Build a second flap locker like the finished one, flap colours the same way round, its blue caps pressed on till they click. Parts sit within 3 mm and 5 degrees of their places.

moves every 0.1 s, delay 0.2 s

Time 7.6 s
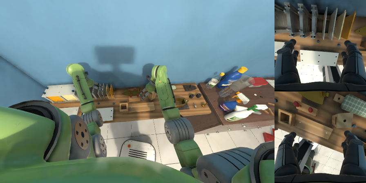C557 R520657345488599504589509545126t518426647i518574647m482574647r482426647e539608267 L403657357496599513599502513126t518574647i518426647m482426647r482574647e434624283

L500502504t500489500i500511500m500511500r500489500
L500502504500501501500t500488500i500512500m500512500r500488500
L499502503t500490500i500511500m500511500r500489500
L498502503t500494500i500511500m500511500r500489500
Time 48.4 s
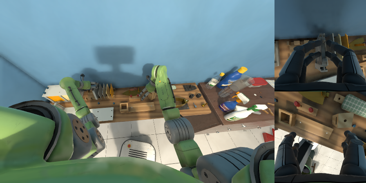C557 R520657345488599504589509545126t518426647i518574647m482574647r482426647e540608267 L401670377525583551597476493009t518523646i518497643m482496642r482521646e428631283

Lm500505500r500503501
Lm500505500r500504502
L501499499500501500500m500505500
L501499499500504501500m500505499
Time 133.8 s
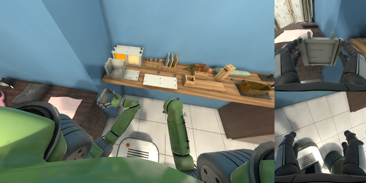C557 R564665307537591518583476450126t518426647i518574647m482574647r482426647e546624221 L433652337407513535535499594110t519563647i518437647m482436647r482562647e447641251

R500482500e500482500 L500481499e500482500
R500482500e500482500 L500483499e500482500
R500482499e500482500 L500483499e500482500
R500482499e500482500 L500481500e500482500
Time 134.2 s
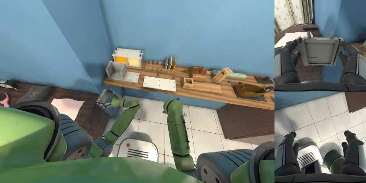C557 R564665307537591518583476450126t518426647i518574647m482574647r482426647e546624221 L433652337407513535535499594110t519563647i518437647m482436647r482562647e447641251

R500481499e500482500 L500480500e500482500
R500482499e500482500 L500482499e500482500
R500482499e500482500 L500482499e500482500
R500482499e500482500 L499481499e500482500
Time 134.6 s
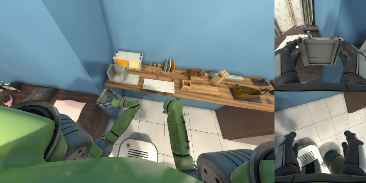C557 R564665307537591518583476450126t518426647i518574647m482574647r482426647e546624221 L433652337407513535535499594110t519563647i518437647m482436647r482562647e447641251

R500481499e500482500 L499481499e500482500
R499481499e500482500 L500481499e500482500
R499482499e500482500 L500482499e500482500
R500482500e500482500 L500482499e500482500
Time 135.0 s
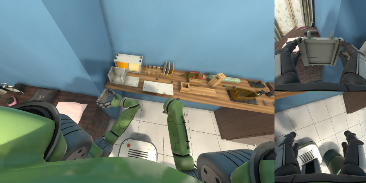C557 R564665307537591518583476450126t518426647i518574647m482574647r482426647e546624221 L432652337407513535535499594110t519563647i518437647m482436647r482562647e447641251

R500482500e500482500 L500481499e500482500
R500481499e500482500 L500481499e500482500
R500481499e500482500 L500481499e500482500
R500482499e500483500 L500482499e500482500
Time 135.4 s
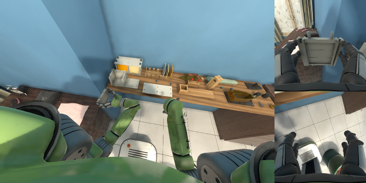C557 R564666307537591518583476450126t518426647i518574647m482574647r482426647e546624221 L433652337407513535535499594110t519563647i518437647m482436647r482562647e447641251

R500483499e500483500 L500482499e500483500
R500483499e500483500 L500483500e500483500
R500482499e500483500 L500482500e500483500
R500483499e500483500 L500483499e500483500
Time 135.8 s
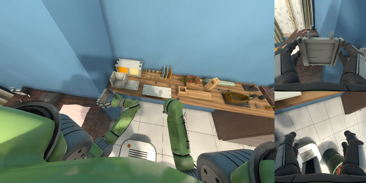C557 R564666307537591518583476450126t518426647i518574647m482574647r482426647e546625221 L433652337407513535535499594110t519563647i518437647m482436647r482562647e447642251

R500485499e500483500 L500485499e500483500
R500490499e500486499 L499490499e500485500
R499495499e500492500 L499494499e500491500
hold
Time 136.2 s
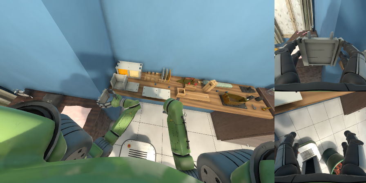C557 R564666307537591518583476450126t518426647i518574647m482574647r482426647e546624221 L433653337407513535535499594110t519563647i518437647m482436647r482562647e447641251

R500499500
Lt500482501i500535501r500468501
hold
hold
B502497501
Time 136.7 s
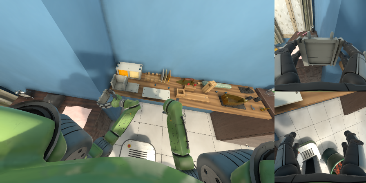C557 R564667307537591518583476450126t518426647i518574647m482574647r482426647e546625221 L432654337407513535535499594110t519563647i518437647m482437647r482563647e447642251

B505492503
B510484506
B515476509
L505499501 B521469511
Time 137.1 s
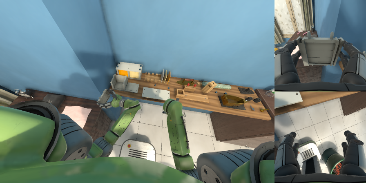C557 R565667308538591518583476450126t518426647i518574647m482574647r482426647e548625221 L433654337407514535535499593110t519563647i518437647m482437647r482563647e449642252

B525463514
B529457516
R501500501 B532452518
B535449520
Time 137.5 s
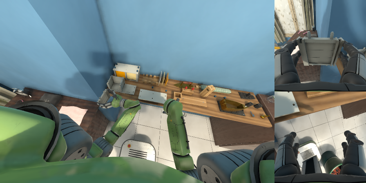C557 R565667307537591518583476450126t518426647i518574647m482574647r482426647e547625221 L433654337407513535535499593110t519563647i518437647m482437647r482563647e448642251

B537446521
B538444522
B539442522
B538443522
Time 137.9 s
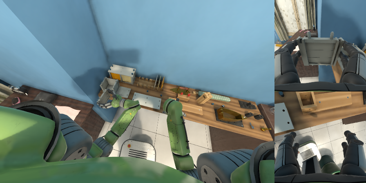C557 R565667307537591518583476450126t518426647i518574647m482574647r482426647e547625221 L433654337407513535535499594110t519563647i518437647m482437647r482563647e448642251

B538445521
B536447520
B534450519
B531454518
